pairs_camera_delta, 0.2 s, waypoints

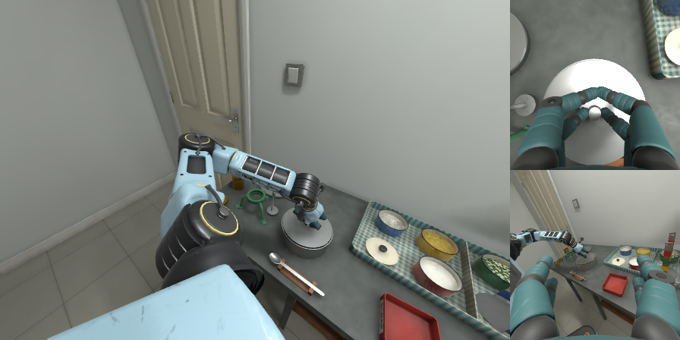R 362 289 31, -6 -47 88, 97 20 17, 112, tips 19 -66 131, 19 66 131, -19 66 131, -19 -66 131. L 200 173 613, 32 55 77, 69 42 -59, 0, tips 19 8 126, 19 -2 124, -19 -16 130, -19 15 130. Base. Head 66 36. Camera 1399, 0 -81 -59

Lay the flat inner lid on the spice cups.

R: position x=+0 y=+0 z=+0 rotation rx=+0.0 ry=+0.0 rz=+0.0 index index_x=+0 index_y=+0 index_z=+0 middle middle_x=+0 middle_y=+0 middle_z=+0 ring ring_x=+0 ring_y=+0 ring_z=+0 | L: position x=+0 y=+12 z=+8 thumb thumb_x=+0 thumb_y=-5 thumb_z=-2 index index_x=+0 index_y=+8 index_z=-4 middle middle_x=+0 middle_y=+24 middle_z=-12 ring ring_x=+0 ring_y=-23 ring_z=-12 | head pan=-0.1 tilt=+0.0
